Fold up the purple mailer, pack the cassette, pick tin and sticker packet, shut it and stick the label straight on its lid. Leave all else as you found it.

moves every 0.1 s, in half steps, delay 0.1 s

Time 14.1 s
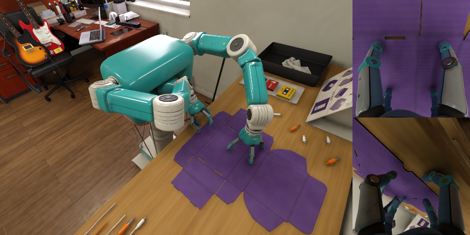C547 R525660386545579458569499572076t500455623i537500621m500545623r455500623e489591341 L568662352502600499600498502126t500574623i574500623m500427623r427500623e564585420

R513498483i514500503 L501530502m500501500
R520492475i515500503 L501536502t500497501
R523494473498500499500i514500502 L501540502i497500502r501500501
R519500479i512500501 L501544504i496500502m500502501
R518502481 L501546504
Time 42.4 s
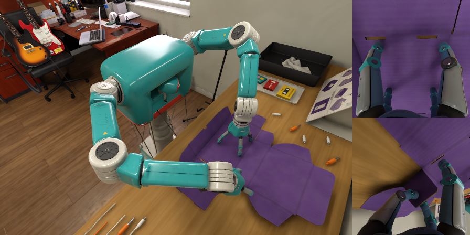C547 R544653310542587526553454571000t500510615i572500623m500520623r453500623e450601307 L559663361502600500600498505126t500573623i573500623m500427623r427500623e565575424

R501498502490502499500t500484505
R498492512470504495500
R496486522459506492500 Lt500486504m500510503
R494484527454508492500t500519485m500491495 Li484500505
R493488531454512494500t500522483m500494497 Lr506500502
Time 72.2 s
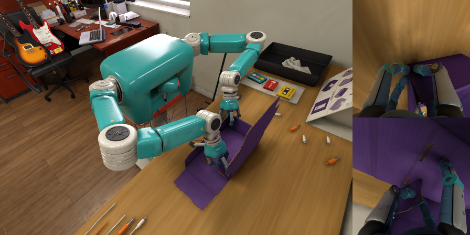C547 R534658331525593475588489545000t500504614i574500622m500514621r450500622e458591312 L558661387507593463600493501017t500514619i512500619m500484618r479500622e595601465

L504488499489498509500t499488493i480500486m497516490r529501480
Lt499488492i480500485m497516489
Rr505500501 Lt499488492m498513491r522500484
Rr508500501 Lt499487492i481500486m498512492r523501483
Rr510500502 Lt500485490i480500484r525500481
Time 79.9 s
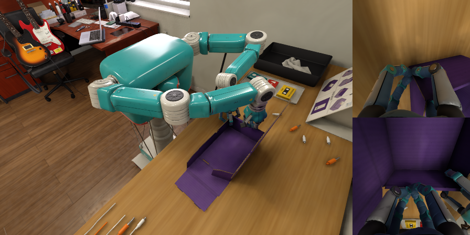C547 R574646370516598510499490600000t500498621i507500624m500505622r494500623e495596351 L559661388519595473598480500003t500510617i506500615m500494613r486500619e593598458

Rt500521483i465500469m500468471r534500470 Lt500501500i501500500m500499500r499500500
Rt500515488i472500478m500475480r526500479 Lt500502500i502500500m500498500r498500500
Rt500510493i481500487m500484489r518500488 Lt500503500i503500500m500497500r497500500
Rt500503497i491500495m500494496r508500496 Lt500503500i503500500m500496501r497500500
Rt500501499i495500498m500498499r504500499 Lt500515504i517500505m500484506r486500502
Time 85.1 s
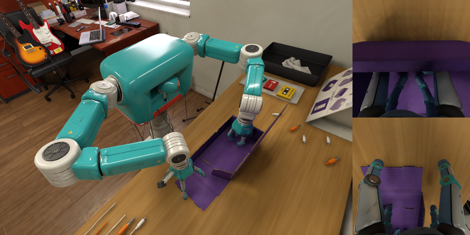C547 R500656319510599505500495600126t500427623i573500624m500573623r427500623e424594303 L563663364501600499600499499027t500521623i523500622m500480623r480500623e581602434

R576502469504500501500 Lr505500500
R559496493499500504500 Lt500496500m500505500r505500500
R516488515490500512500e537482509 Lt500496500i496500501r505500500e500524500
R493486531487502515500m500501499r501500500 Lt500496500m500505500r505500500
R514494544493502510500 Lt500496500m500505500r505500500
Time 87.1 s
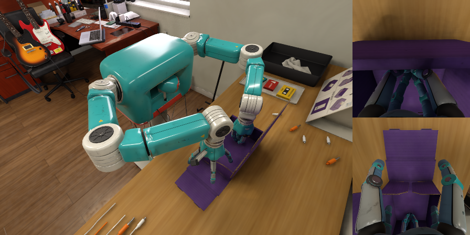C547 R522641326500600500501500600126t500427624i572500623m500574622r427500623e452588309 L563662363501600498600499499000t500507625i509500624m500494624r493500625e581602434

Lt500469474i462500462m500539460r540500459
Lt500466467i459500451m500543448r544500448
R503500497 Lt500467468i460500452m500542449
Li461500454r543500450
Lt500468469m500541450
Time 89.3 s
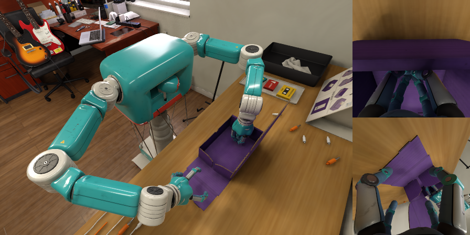C547 R505650309552568552545427551096t500445623i554500624m500554623r446500623e409606303 L563663363501600498600499499000t500504623i506500622m500496623r494500623e581602434

R504532501
hold
hold
Rt500495500
Rt500494500
R508502507t500493500
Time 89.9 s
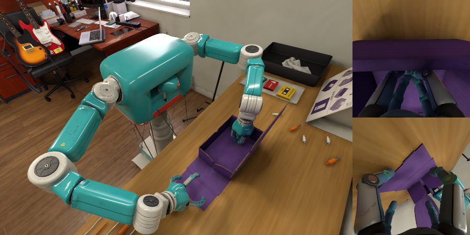C547 R504655308555564553546424545092t500449623i554500623m500555623r446500623e407609304 L563663363501600498600499499000t500504623i506500622m500496623r494500623e581603434

R515500511t500492500
R520500517502500501500
R520502517t500493500
R518502516
R519504518
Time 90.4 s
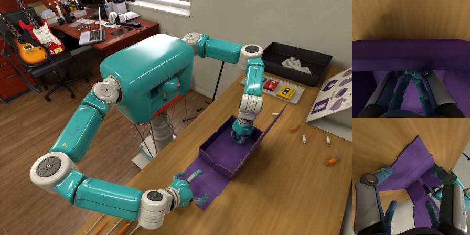C547 R507654310555565553547424545098t500443623i554500623m500555623r446500623e409609303 L563663363501600498600499499000t500504623i506500622m500496623r494500623e581603434

R518504518
R514500515t500502501
R513498512t500505502
R510494509t500507502
R508488509t500510502
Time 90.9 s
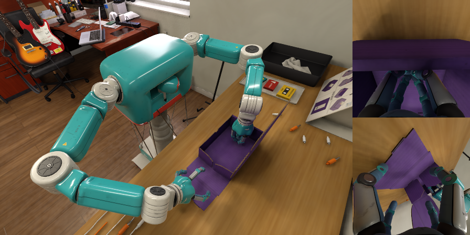C547 R509653312554566552548425546106t500435622i554500623m500555623r446500623e410608303 L563663363501600498600499499000t500504623i506500622m500496623r494500623e581603434

R508484509t500513502
R508480509t500516502
R508478509t500518502
R510478509t500520502
R511478512t500521502
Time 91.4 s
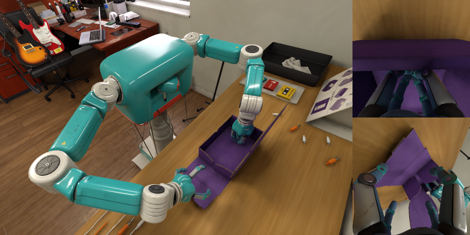C547 R509649312554566552547424546105t500436622i554500623m500555623r446500623e410607303 L563663363501600498600499499000t500504623i506500622m500496623r494500623e581603434

R513476512t500521501
R516476515t500521500e509492498
R518476518t500520500e509492498
R519478518e507494498 Le498512499
R502496501
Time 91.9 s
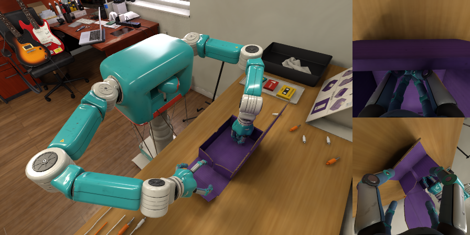C547 R510642313554566552547425546088t500453623i554500623m500555623r446500623e411603303 L563663363501600498600499499000t500504623i506500622m500496623r494500623e581603434

R473516473t500501500
R463546464t500489501
R477570474t500486500
R490560486
R497526495
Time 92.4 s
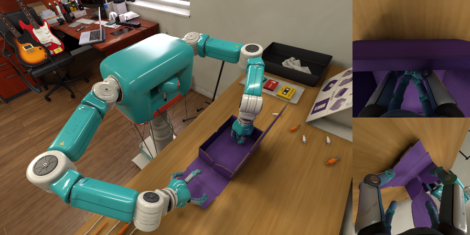C547 R505652308555564554546423545092t500449624i554500623m500555623r446500623e408607304 L563663363501600498600499499000t500504622i506500622m500496623r494500623e581602434

Rt500498500
hold
Rt500503500i499500500m500499500r501500500
R505504504497500503500t500506500i491500500m500490500r505500500
R512508510494500505500t500505500
R523508520496500505500i496500500m500496500r505500500e518494497
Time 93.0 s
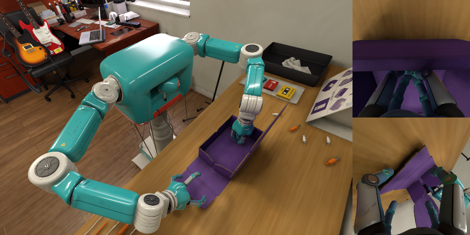C547 R505654309554565553546424546091t500449623i552500624m500553623r447500623e408609304 L563663363501600498600499499000t500504623i506500622m500496623r494500623e581602434

R532504526496500505500i497500500m500497500r505500500
R532490526496500505500t500501500m500498500r505500500
R525472522497500503500t500502500
R525450522497500503500t500505500i491500499m500491499r509500499
R528434525494500505500t500518498i473500494m500473494r526500495
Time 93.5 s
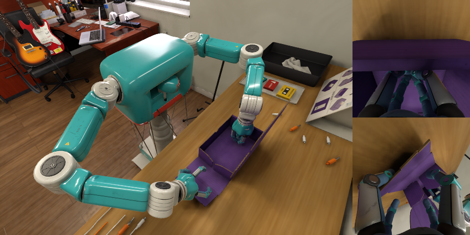C547 R511653315552569551549428548081t500451623i546500624m500545623r454500623e413607303 L563663363501600498600499499000t500504622i506500622m500496623r494500623e581602434

R534428531494500506500t500530493i458500484m500459484r541500485
R541428537493500508500t500501500i507500501m500508501r493500501e540456500
R549434544493500508500t500489501i521500504e552456501
R554444550491500508500t500481503e563462505
R561460554491500510500t500489500e570464509
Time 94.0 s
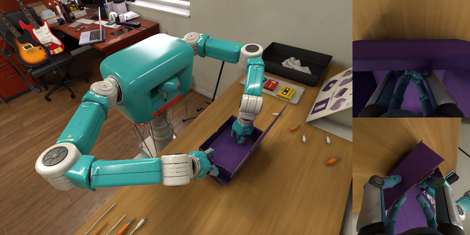C547 R521635324547575546554434553057t500461623i531500622m500531622r468500622e423596303 L563663363501600498600499499000t500504623i506500622m500496623r494500623e581602434

R564476559488500513500e579468514
R566496560485500516500e592476520
R564514557484500518500t500501500e596480527
R559534553479500521500t500503501e592480534
R549552546476500524500t500504501
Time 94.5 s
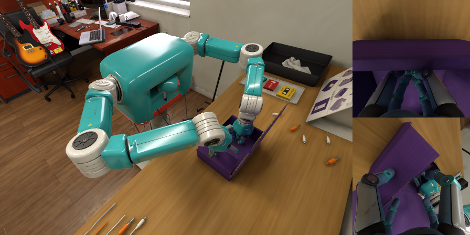C547 R536631339536586536561449560082t500449623i544500623m500545623r455500623e446588307 L563663363501600498600499499000t500504622i506500622m500496623r494500623e581601434

R515520511482498518500t500504501
R475472472492496506500t500506500
R443446441499492496500t500506500
R431446431502484488500i494500500m500494500r506500500e413490469
R428466428501474484500t500502500i501500500m500500499r500500499e402502470
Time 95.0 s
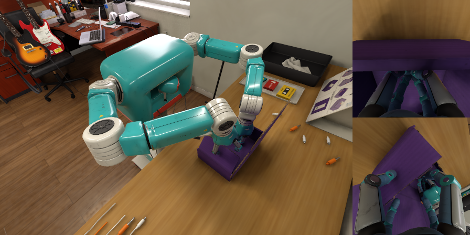C547 R536631338526593525564464568077t500454623i544500623m500545623r455500623e451584310 L563663363501600498600499499000t500504622i506500622m500496623r494500623e581602434

R426484427500466479500m500501500r499500500e401514474
R425500425497460476500
R426508425495456475500
R431530431495458475500
R438554437494460471500
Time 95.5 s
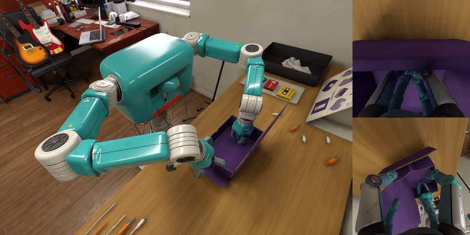C547 R516627319535588533531456584076t500456623i545500623m500545623r455500623e425588304 L563663363501600498600499499000t500504622i506500622m500496623r494500623e581602434

R442570443495462469500
R445574446497462470500e441542503
R462554459496472478500
R485524481
hold
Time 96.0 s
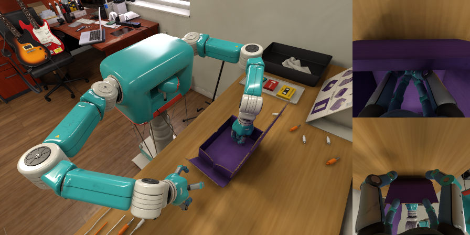C547 R501643305544579543491456589076t500456623i545500623m500545623r455500623e408599304 L563663363501600498600499499000t500504622i506500622m500496623r494500623e581602434

hold
R528524511505500491500
R552546522510498480500
R559540534515498479500
R554518543513500483500
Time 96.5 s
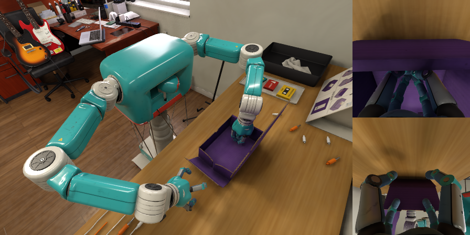C547 R506648307549574546486454588076t500456623i545500623m500545623r455500623e410604303 L563663363501600498600499499000t500504622i506500622m500496623r494500623e581602434

R552508549510500488500e530520497
R552504549507500492500e532512497
R551498547e534506498
R545494543e536502498
R541486537499500504500e538494499
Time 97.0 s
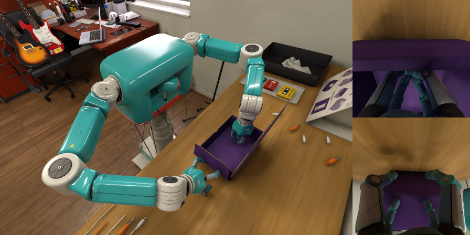C547 R520651319556564552481449584076t500456623i545500623m500545623r455500623e418610302 L563663363501600498600499499000t500504622i506500622m500496623r494500623e581602434

R536484532496500507500e538486499
R523488520e525486499
hold
hold
hold
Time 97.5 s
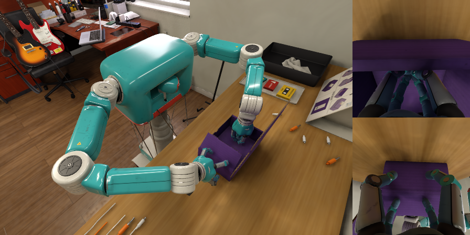C547 R526648326554567551482450585075t500456623i545500623m500544623r455500623e425607302 L563663363501600498600499499000t500504622i506500622m500496623r494500623e581602434

Rm500502500
R510496507498502501500t500505500i495500500m500495500r505500500
R523492520494502505500
R530494526491500508500t500505500m500495501r505500500
R527504521488500513500t500505500i495500500m500496501r505500500
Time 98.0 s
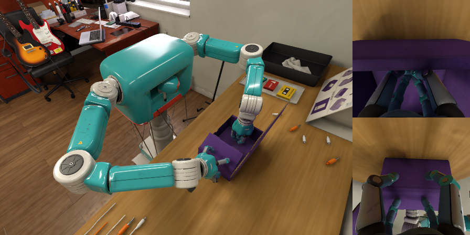C547 R529647329553569549484451586066t500460623i541500623m500539622r459500623e427606302 L563663363501600498600499499000t500504622i506500622m500496623r494500623e581602434

R521512513484502518500t500505500i495500500m500496501r505500500
R518518510481502521500t500506500m500496501r505500500
R515520507479502521500t500506500i495500500m500495500r505500500
R511522503477502522500t500501500i499500500m500495500r505500500
R510524503476502524500i501500500r505500500e550472513
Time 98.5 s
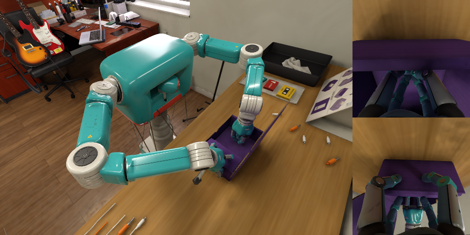C547 R533650331541583537491463593057t500466624i536500623m500537623r465500623e438600304 L563663363501600498600499499000t500504622i506500622m500496623r494500623e581602434

R510524503476502524500m500495500r505500500e552474516
R508524500476502524500m500500499r505500500e551480518
R505524497476502524500t500508498i490500498m500491498r509500497e551480519
R503524497478502525500
R503522497478502523500
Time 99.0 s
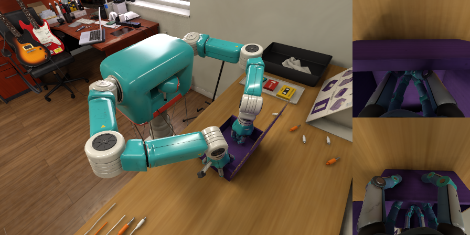C547 R534655331522596516498484599050t500468623i533500622m500531622r471500623e450594308 L563663363501600498600499499000t500504622i506500622m500496623r494500623e581602434

R503520497481500521500m500494499r507500498
R503518497484500518500t500506499i493500499m500493498r509500498
R502516494488502513500t500507499i492500499m500492498r509500498
R500512494491502510500t500508498i491500498m500492498r509500498
R498510493494500506500t500508498i490500497m500493498r509500498
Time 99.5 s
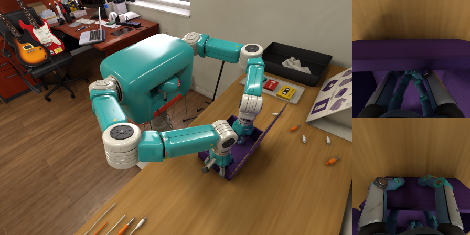C547 R534659330508600502500498600036t500473622i527500621m500523621r478500621e460592313 L563663363501600498600499499000t500504622i506500622m500496623r494500623e581602434

R498510491t500509497i489500496m500491497r511500497
R497512489i488500496m500489496r513500496
R496512486501502502500t500510496i487500495m500487495r514500495
R496512486502502501500t500511496i486500495m500486495r515500494
Ri485500494m500486494r516500493
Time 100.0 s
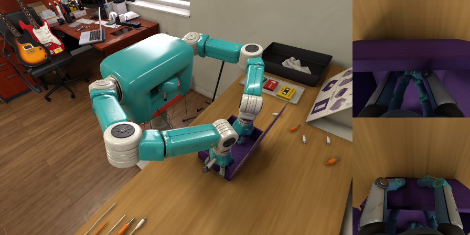C547 R534659330507600502500498600034t500475622i525500621m500523621r479500621e461591313 L563663363501600498600499499000t500504622i506500622m500496623r494500623e581602434

Rt500512495i484500493m500485493
Rt500512495i483500493m500483493r518500492
Rt500513494i482500492m500482492r519500491
Rt500514494i481500491m500481491r520500490
Rt500515493i480500490m500480490r521500489
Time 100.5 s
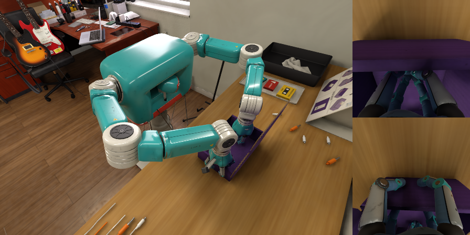C547 R534659330508600502500498600033t500476622i524500621m500522621r479500621e460592313 L563663363501600498600499499000t500504622i506500622m500496623r494500623e581602434

R497508489502502501500i479500490m500479489r522500489
R495506488506500495500t500516492i478500489m500478488r523500488
R495502488509500492500t500516492i477500488m500477487r524500487
R497500491511502491500t500515492i478500488m500477487r524500486
R499496496511502491500t500513493i479500488r523500486
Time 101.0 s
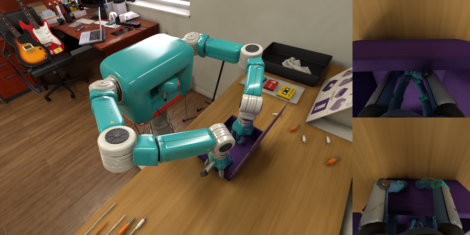C547 R533659329513599507500493600022t500482619i519500619m500517619r484500619e457593311 L563663363501600498600499499000t500504622i506500622m500496623r494500623e581602434

R501492496512500489500i480500488m500483490r519500488
R502486499512500487500t500513494i477500486m500484491r519500489
R502484499512500487500i476500485m500483490r520500488
R502484499509500490500t500514493i474500484m501481489r521500487e485496493
Rt500515491i473500482m501479486r523500483
